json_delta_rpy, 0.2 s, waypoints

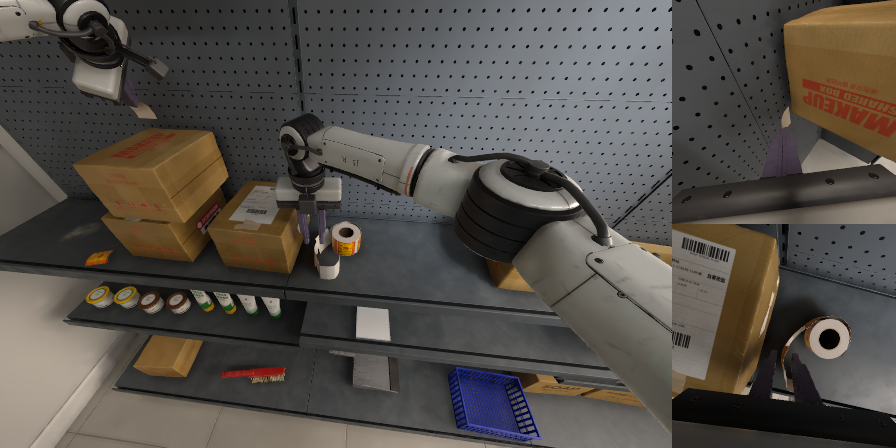R 547 93 976, 9 1 -100, 7 -100 0, 26. L 678 513 1249, 61 54 -58, -70 4 -71, 0. Base. Head 5 41. Camera 154 7 1370, 75 6 -66, 8 -100 0

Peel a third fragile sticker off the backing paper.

{"right": {"position": {"x": -0.1, "y": -0.3, "z": -19.0}}, "left": {"position": {"x": -0.2, "y": -0.1, "z": -18.9}}, "head": {"pan": -0.5, "tilt": -0.9}}
